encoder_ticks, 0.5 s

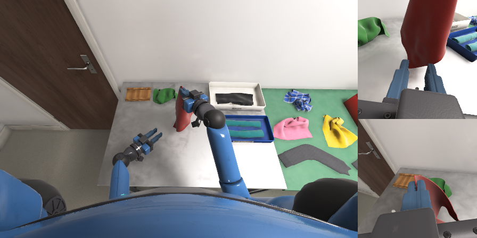R joints -17 -4 124 16 -49 -7, 554 -18 339, 82 48 -31, 46 -88 -13, 2. L joints 11 -19 95 83 -51 -97, 450 112 128, 72 -65 -24, -67 -74 0, 28. Torso joints 835. Base. Head 0 60. Camera 97 0 894, 50 0 -87, 0 -100 0
1849,2001,3457,2228,1485,1972,2,2175,1826,3133,2997,1463,942,28,835,0,0,2048,2047,2733

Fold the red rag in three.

1849,2001,3457,2228,1485,1972,0,2175,1826,3133,2997,1462,942,28,835,0,0,2048,2047,2733
